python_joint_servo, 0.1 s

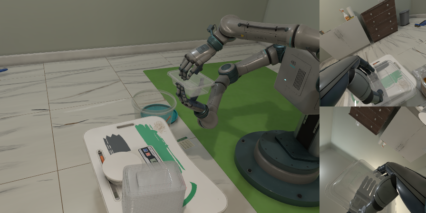R joints 61 13 90 69 121 -95 -11, 614 29 549, 2 -6 100, 95 31 0, 93, tips 14 -10 122, 21 103 119, 4 100 123, -12 101 121, -29 103 97. L joints 137 22 58 89 77 73 -115, 618 21 589, 9 -21 -97, -95 -32 -2, 56, tips 17 -13 121, 21 -83 123, 4 -84 123, -12 -84 119, -27 -85 106. Torso joints 246. Camera 902 923 1002, -16 -84 -52, -99 15 6
right.servo_j([1.070, 0.220, 1.564, 1.208, 2.112, -1.666, -0.185])
right.gripper.move(0.093)
right.move_thumb(0.014, -0.010, 0.122)
right.move_index(0.021, 0.103, 0.119)
right.move_middle(0.004, 0.100, 0.123)
right.move_ring(-0.012, 0.101, 0.121)
right.move_little(-0.029, 0.103, 0.097)
left.servo_j([2.388, 0.382, 1.012, 1.547, 1.348, 1.276, -2.006])
left.gripper.move(0.056)
left.move_thumb(0.017, -0.013, 0.121)
left.move_index(0.021, -0.083, 0.123)
left.move_middle(0.004, -0.084, 0.123)
left.move_ring(-0.012, -0.084, 0.119)
left.move_little(-0.027, -0.085, 0.106)
torso.move(0.246)

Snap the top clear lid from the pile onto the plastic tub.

right.servo_j([1.080, 0.227, 1.568, 1.226, 2.118, -1.654, -0.201])
right.gripper.move(0.082)
right.move_thumb(0.015, 0.014, 0.125)
right.move_index(0.021, 0.091, 0.123)
right.move_middle(0.004, 0.093, 0.124)
right.move_ring(-0.012, 0.102, 0.121)
left.servo_j([2.370, 0.384, 1.001, 1.572, 1.332, 1.256, -1.971])
left.gripper.move(0.061)
left.move_thumb(0.013, -0.007, 0.122)
left.move_middle(0.004, -0.083, 0.123)
left.move_ring(-0.012, -0.084, 0.120)
